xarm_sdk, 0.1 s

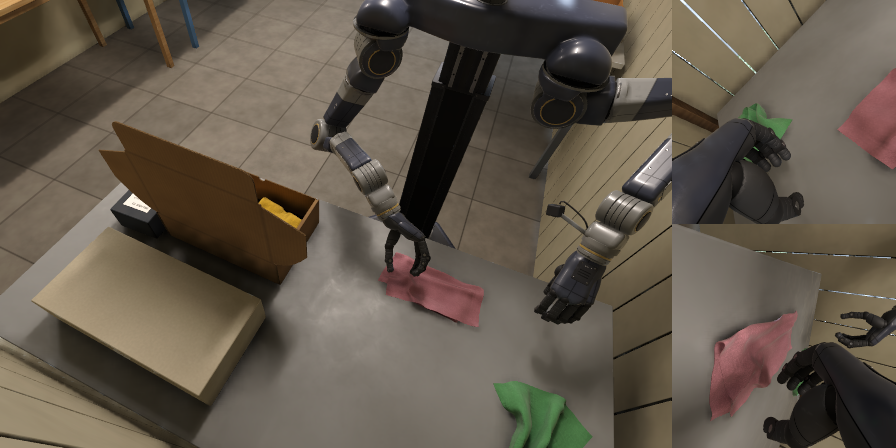R 432 26 846, 76 21 -61, -34 93 -11, 42, tips 15 18 125, 21 75 125, 4 75 125, -13 76 122, -27 78 109. L 410 337 902, 0 0 -100, -98 17 0, 40, tips 15 -19 124, 21 -74 125, 4 -74 125, -12 -75 122, -28 -77 110. Base. Camera 918 31 1642, -55 -21 -81, -40 91 4
right.set_servo_cartesian([431.9, 26.4, 846.4, -170.2, 51.6, -152.1])
right.set_gripper_position(370)
right.move_thumb(15.3, 18.4, 124.8)
right.move_index(21.2, 75.1, 125.4)
right.move_middle(3.9, 75.4, 125.4)
right.move_ring(-12.8, 76.2, 122.1)
right.move_little(-27.4, 77.6, 109.4)
left.set_servo_cartesian([410.0, 337.4, 901.6, 179.9, 0.1, -100.1])
left.set_gripper_position(357)
left.move_thumb(15.1, -19.1, 123.9)
left.move_index(21.0, -74.4, 125.2)
left.move_middle(3.9, -74.4, 125.3)
left.move_ring(-12.3, -74.8, 121.7)
left.move_little(-28.0, -76.8, 109.7)
base.move(0.0, 0.0, 0.0)

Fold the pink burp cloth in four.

right.set_servo_cartesian([415.1, 32.8, 820.2, -180.5, 36.6, -161.9])
right.set_gripper_position(372)
right.move_thumb(15.4, 18.2, 124.8)
right.move_middle(3.9, 75.0, 125.4)
right.move_little(-27.3, 77.8, 109.4)
left.set_servo_cartesian([410.0, 337.6, 901.7, 179.9, 0.1, -100.1])
left.set_gripper_position(358)
left.move_thumb(15.2, -18.9, 123.9)
left.move_index(21.0, -74.5, 125.2)
left.move_middle(4.0, -74.0, 125.3)
left.move_ring(-12.3, -74.8, 121.6)
left.move_little(-28.0, -77.0, 109.6)
